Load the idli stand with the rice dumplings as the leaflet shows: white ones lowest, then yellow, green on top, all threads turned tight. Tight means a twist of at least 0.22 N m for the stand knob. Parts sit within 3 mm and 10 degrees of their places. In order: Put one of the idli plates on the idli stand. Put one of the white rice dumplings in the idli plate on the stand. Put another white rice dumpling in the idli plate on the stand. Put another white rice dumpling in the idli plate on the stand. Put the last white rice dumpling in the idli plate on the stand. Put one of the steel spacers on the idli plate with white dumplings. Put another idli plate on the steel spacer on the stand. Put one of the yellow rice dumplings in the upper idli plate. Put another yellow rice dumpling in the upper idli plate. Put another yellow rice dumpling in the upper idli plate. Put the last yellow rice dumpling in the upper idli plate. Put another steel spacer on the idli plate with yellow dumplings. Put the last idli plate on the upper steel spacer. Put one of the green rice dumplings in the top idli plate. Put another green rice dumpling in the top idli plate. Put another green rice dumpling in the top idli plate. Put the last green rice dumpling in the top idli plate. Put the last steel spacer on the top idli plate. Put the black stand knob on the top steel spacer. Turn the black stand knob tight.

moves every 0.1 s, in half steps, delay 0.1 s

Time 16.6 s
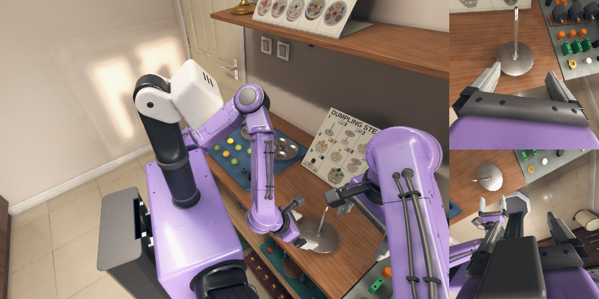C541 R557619313500600500531500405094e530589237 L548682350567572516522501403094e512593409

L525506517
L543518532
L555530540
L560546544
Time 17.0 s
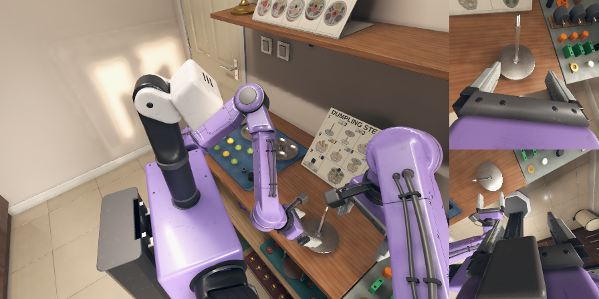C541 R557619313500600500531500405094e530589237 L552684353567572516523501403094e512594411

L556554541e511532522
L546552532e513530514
L533540523e510524507
L518524512e507514505
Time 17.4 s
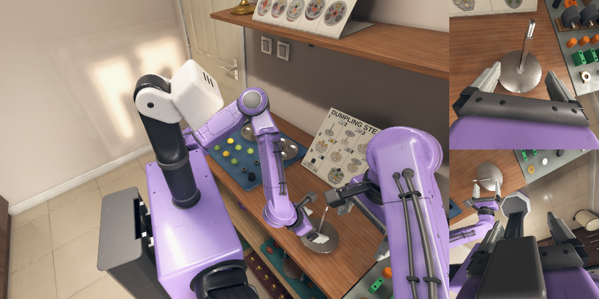C541 R557619313500600500531500405094e530589237 L561692359567572516522501403094e514599415

hold
hold
hold
hold
Le503514514
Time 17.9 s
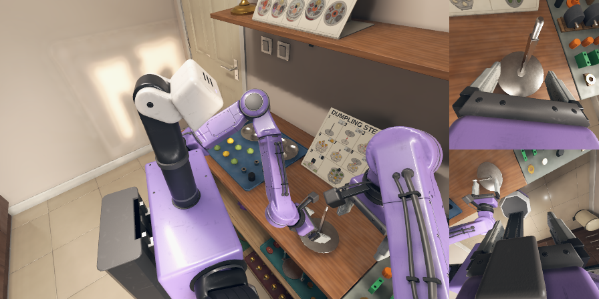C541 R557619313500600500531500405094e530589237 L562694361567572516522501403094e514601416

Le506540533
Le509566550
L500500500498502499500e507582556
Le504588558
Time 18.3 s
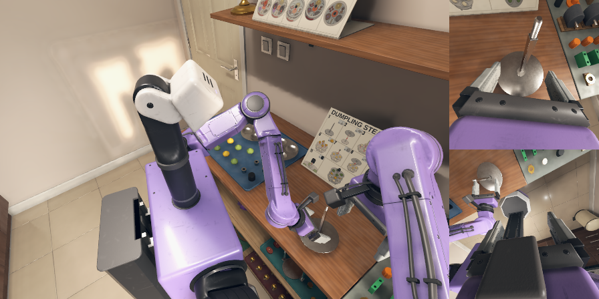C541 R557619313500600500531500405094e530589237 L562694360567572516522501403094e515606420

Le500594553
Le498580538
hold
hold
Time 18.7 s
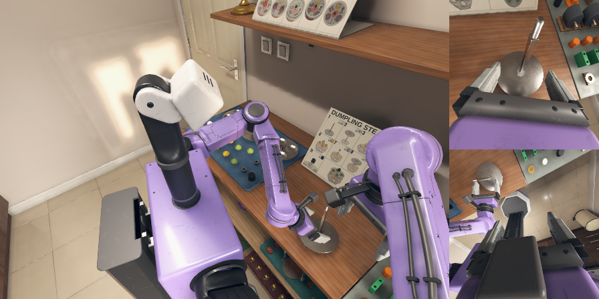C541 R557619313500600500531500405094e530589237 L562694361568572515522500402094e516620428

hold
hold
L496482499500498500500
L484464499500496500500
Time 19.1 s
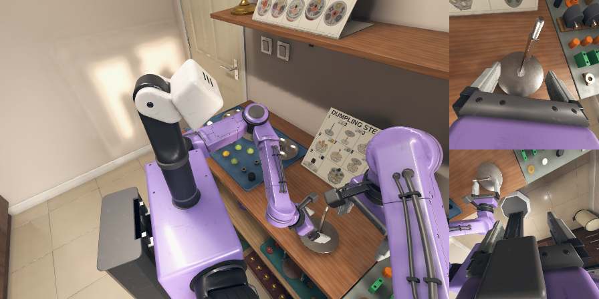C541 R557619313500600500531500405094e530589237 L562694361568572515522500402094e515623429

L451456498501490498500
L418464502501482498494
L416476541501478498500
L437486588501474498494
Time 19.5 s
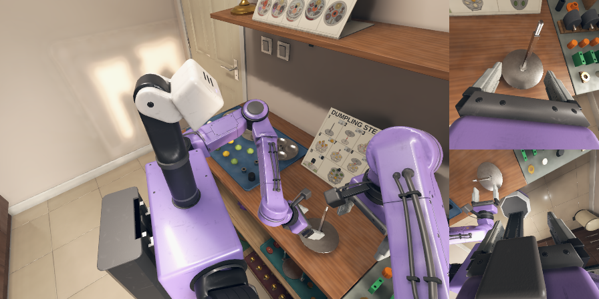C541 R557619313500600500531500405094e530589237 L554688361567571519528500404088e515618428

L467494628500474500500
L487498649500474500496
L496500653500476500500
L501500654503476499495
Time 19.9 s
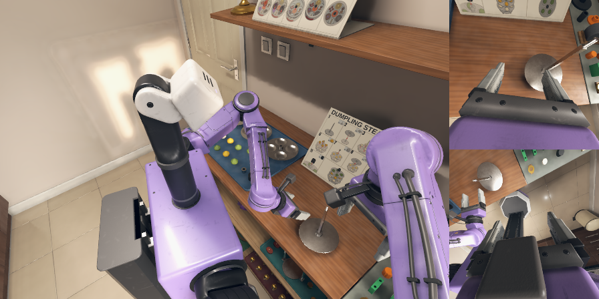C541 R557619313500600500531500405094e530589237 L549687380564571528541500409079e508615439

L499500653503476499500
L502500652503476499495
L501500654501476498500
L501500654501478498496
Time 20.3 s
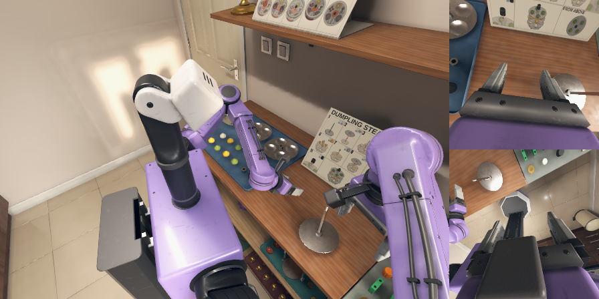C541 R557619313500600500531500405094e530589237 L549687404560571537552500415069e492615455

L499500653501478498500
L498500651503478499496
L496500650501478498500
L496500650501478498495
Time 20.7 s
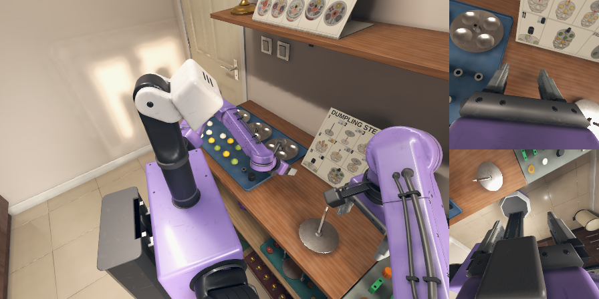C541 R557619313500600500531500405094e530589237 L549687429556570544562500421061e472618466

L493500651501480498500
L490502651501480498496
L486502651501478498500
L482502650501478498495
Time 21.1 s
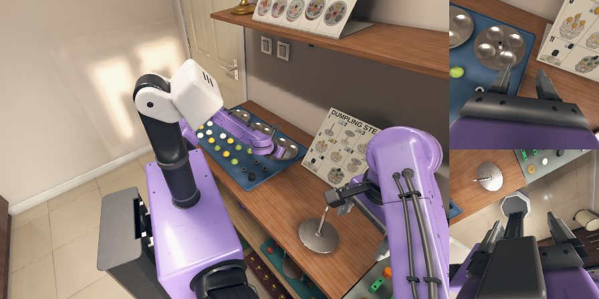C541 R557619313500600500531500405094e530589237 L548687454551570550570500429052e455623470

L475502648503476499500
L473502649503478499497
L468504648501476498500
L464504648501476498500
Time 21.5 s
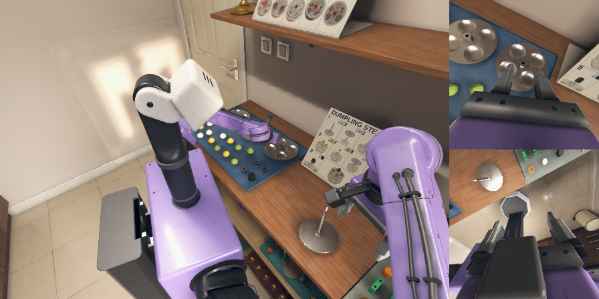C541 R557619313500600500531500405094e530589237 L544687478544569557579500438044e443628470

L458504646501476498500
L454504644503476499500
L448506642503476499500
L442506640503474499500
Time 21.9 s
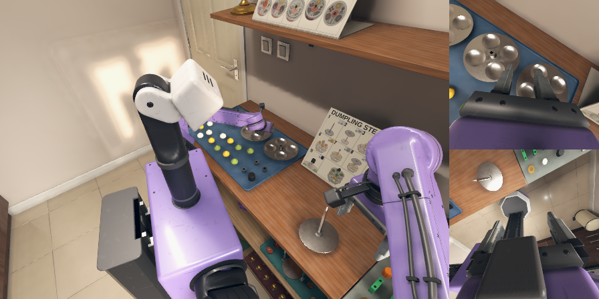C541 R557619313500600500531500405094e530589237 L538688502537569563586500449044e436631469

L436508638503474499500
L431508635503474499500
L426510631502474501500
L425508630501476498500
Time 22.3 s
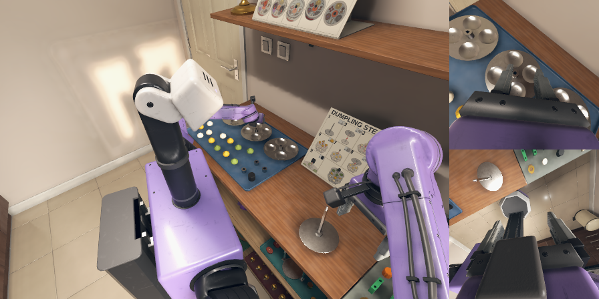C541 R557619313500600500531500405094e530589237 L528690524528568568593500462044e433633468

L423508629501476498500
L421508628503478499500
L420508627503478499500
L421508625503478499500
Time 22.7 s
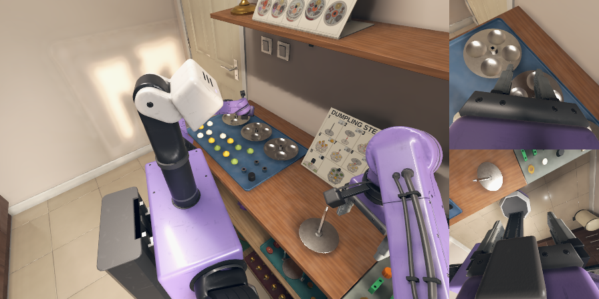C541 R557619313500600500531500405094e530589237 L515691546518568571597500475044e433634468

L422510624503478499500
L428514615502480501500
L445520591502484501500
L465526561501488498500
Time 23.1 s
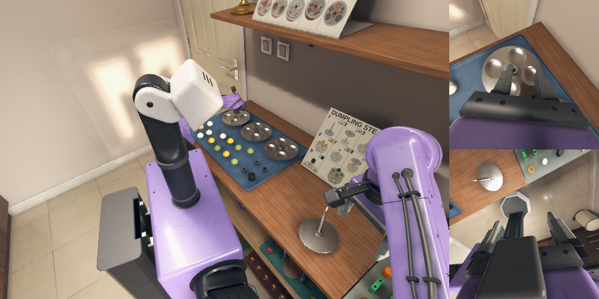C541 R557619313500600500531500405094e530589237 L502694565510567573599500486044e438631469

L483520532
L494512513
hold
hold
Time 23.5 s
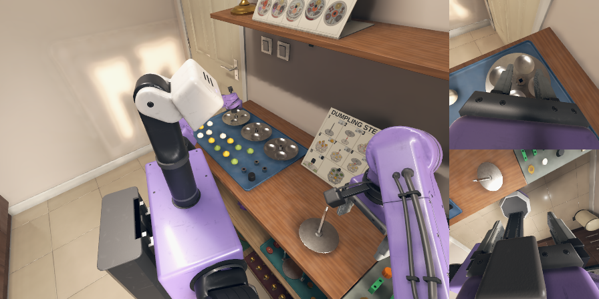C541 R557619313500600500531500405094e530589237 L499697571507567574600500490044e444630470

hold
hold
L500516500
L499532502e518508502
Re500502500 L499544502501500503500e523514501
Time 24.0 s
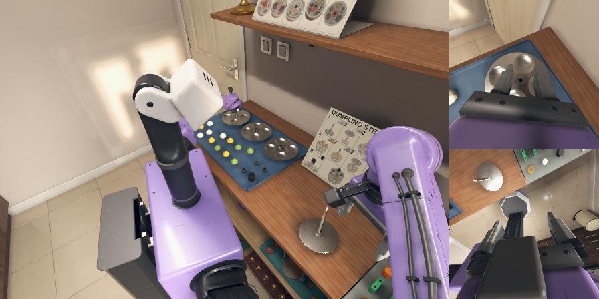C541 R557619313500600500531500405094e530589237 L499698571508567574600500490044e445630470

L498550503e527516499
L500548500
L500542500
L500528500
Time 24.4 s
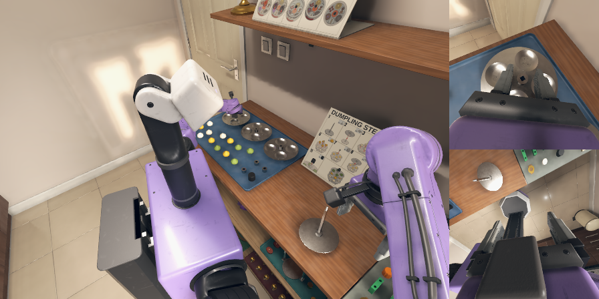C541 R557619313500600500531500405094e530589237 L499706572507567574600501490044e449632470

hold
hold
L498500499500502500460
L499500497500502500460
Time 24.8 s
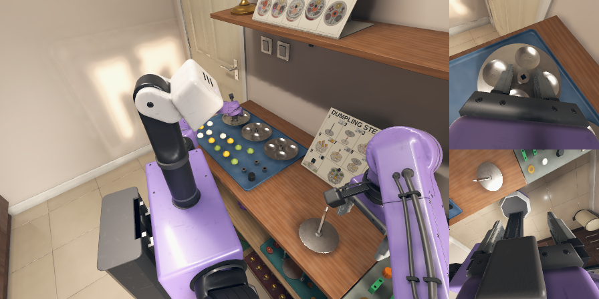C541 R557619313500600500531500405094e530589237 L499708572507567574600501490044e451633470

L501500498500500500464
hold
L500500500
hold
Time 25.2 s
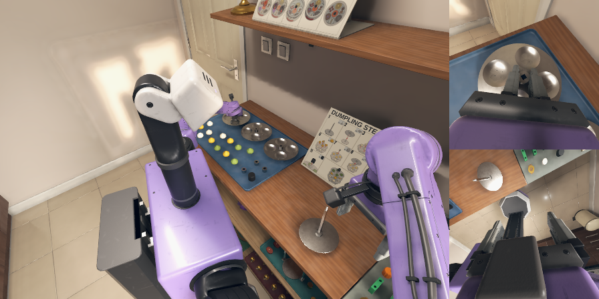C541 R557619313500600500531500405094e530589237 L499708571507567574600501490023e451633470

hold
L500478500
L501454498
L505416493
L508392481500502500500
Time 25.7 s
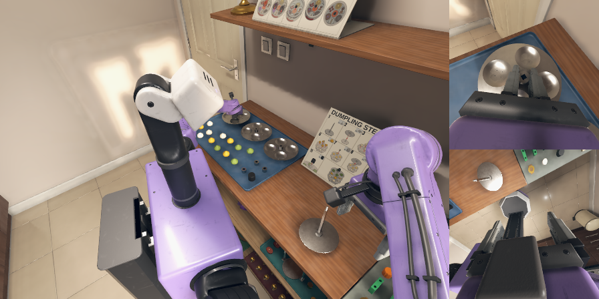C541 R557619313500600500531500405094e530589237 L499705571507567574600501490023e449632470

L525386454500510500500
L539394425500520500500
L555414399501526498500
L565430385501530498500
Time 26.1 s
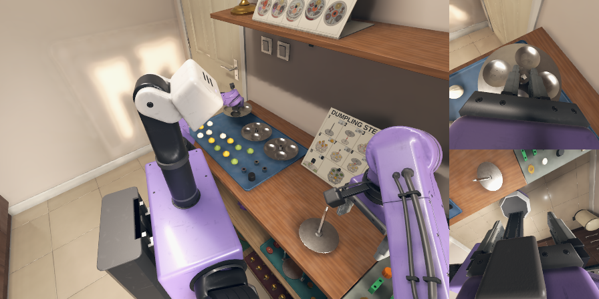C541 R557619313500600500531500405094e530589237 L503688564511567573599501484023e437631469

L569440375501530498500
L571446372500530500500
L571448369500530500500
L571448369500532500500
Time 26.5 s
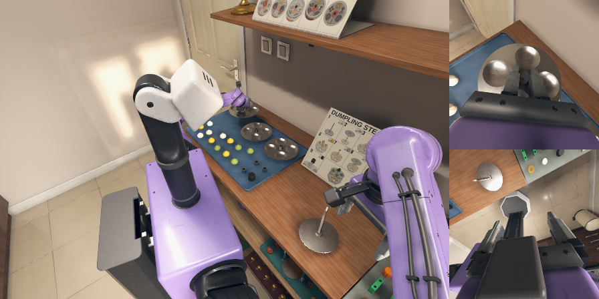C541 R557619313500600500531500405094e530589237 L514678544523567571595501468023e427637466

L571450369500532500500
L569450368500532500500
L568454367500532500500
L567454364500532500500
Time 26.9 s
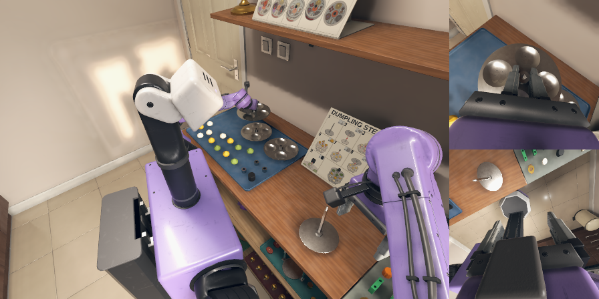C541 R557619313500600500531500405094e530589237 L525670523535567566588501452023e425638465

L565458363500532500500
L562460361498532499500
L559464358498534499500
L558466356500534500500
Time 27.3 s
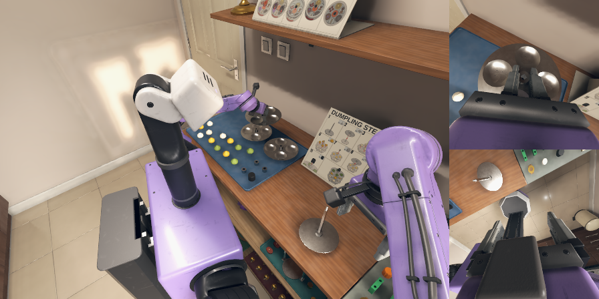C541 R557619313500600500531500405094e530589237 L535663501546567559578501438023e426637466

L555470353499534502500
L553472352500532500500
L549474352500532500500
L547478350500532500500
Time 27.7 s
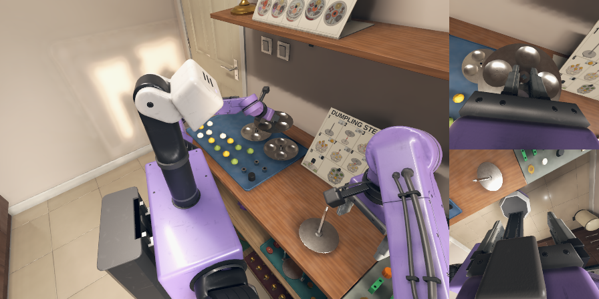C541 R557619313500600500531500405094e530589237 L544658478556567549566501424023e431633468

L543480350500532500500
L541484349497532501500
L538486349497532501500
L537488348499532502500e577452502
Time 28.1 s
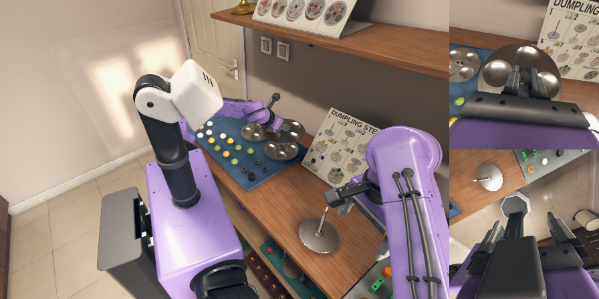C541 R557619313500600500531500405094e530589237 L551655454564567539551501414023e440626470

L534492346500532500500e584448495
L532494345500532500500e590448489
L530498343498532499500e595448483
L527498344498532499500
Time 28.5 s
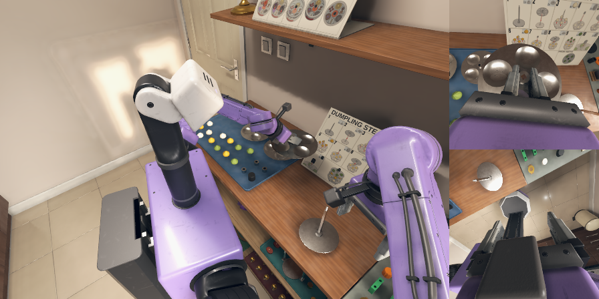C541 R557619313500600500531500405094e530589237 L557654430569567527536501407023e453617469

L526500343498532499500
L526500343500532500500
L526500343500532500500
L526500343500532500500
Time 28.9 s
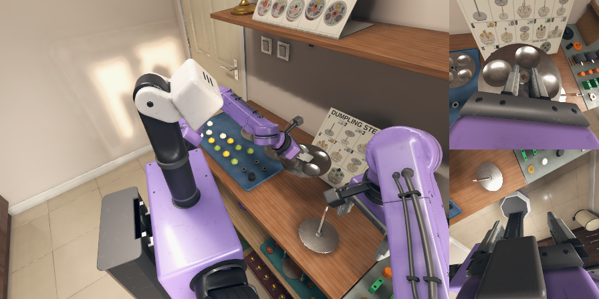C541 R557619313500600500531500405094e530589237 L562654405573567515519501402023e470608464

L526500343497532501500
L523500343497532501500
L522504348497532501500
L520508358498530499500
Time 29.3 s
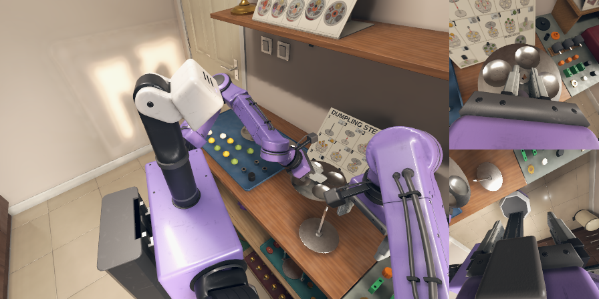C541 R557619313500600500531500405094e530589237 L566654380574567502502501400023e487603454

L516520389498522499500
L509532426498514499500
L504528462
hold
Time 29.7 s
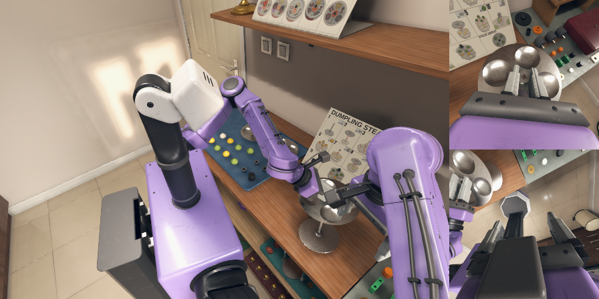C541 R557619313500600500531500405094e530589237 L568657363574567494491501400023e499602444

L501506496500502500500
hold
hold
hold
